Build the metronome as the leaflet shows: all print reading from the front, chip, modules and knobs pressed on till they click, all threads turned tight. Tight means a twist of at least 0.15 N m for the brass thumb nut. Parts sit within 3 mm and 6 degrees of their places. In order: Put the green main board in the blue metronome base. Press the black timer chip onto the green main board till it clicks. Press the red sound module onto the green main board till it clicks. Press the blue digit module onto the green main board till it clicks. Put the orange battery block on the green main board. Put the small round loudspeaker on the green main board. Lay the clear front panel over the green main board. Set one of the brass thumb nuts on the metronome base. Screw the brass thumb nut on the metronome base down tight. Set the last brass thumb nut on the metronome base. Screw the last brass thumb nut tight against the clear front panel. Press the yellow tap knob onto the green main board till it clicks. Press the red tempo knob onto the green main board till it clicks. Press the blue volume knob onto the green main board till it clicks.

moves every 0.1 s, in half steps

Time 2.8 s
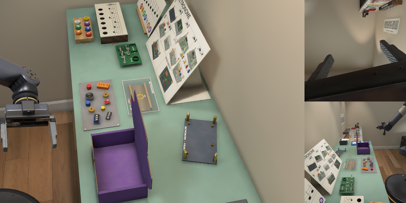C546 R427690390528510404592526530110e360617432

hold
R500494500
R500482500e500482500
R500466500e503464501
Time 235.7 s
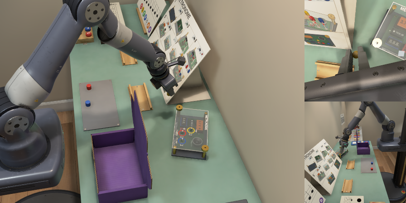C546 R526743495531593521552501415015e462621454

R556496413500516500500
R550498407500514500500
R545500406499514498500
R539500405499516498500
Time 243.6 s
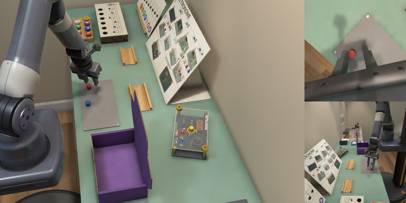C546 R443757525509596525595500468034e429621479

R475506510499492503500
hold
R500498500
hold
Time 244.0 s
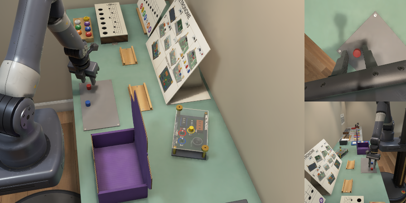C546 R441758526507597525596501470034e428622480

R499500498
R499510496
R501520494502500499500
R502522496
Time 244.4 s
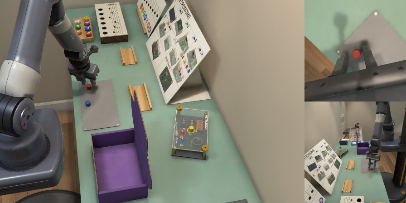C546 R441761525507596525596501470034e428624482

R501520497
R501514497
hold
hold
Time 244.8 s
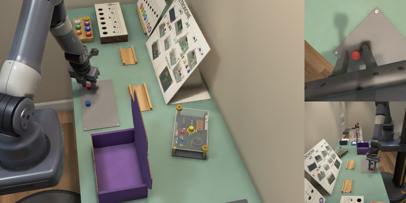C546 R441763525507596526596500470034e429626483

R500498500500500500466
hold
hold
hold
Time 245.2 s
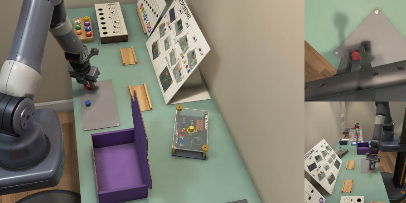C546 R441763525507596525596500470019e429626483

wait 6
R501500497
hold
hold
R510480493500506500500
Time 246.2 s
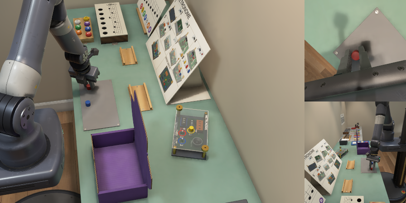C546 R441763525507596526596500470019e429626483

R523462491500512500500
R550448495500518500500
R577448498500524500500
R597452499500524500500
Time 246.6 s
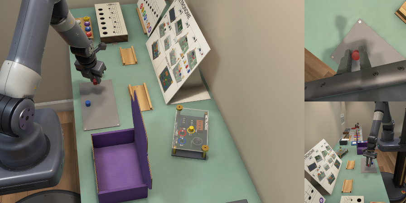C546 R451754524510596524591501458019e432620476

R602460500500522500500
R604466499500520500500
R606470495502520499500
R607474489501518497500
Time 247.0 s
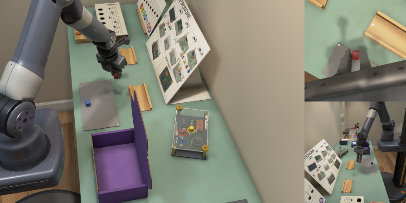C546 R474747525514596523583501445019e441619471

R605478483499518498500
R602480476500518500500
R601482467500518500500
R597482455499518498500
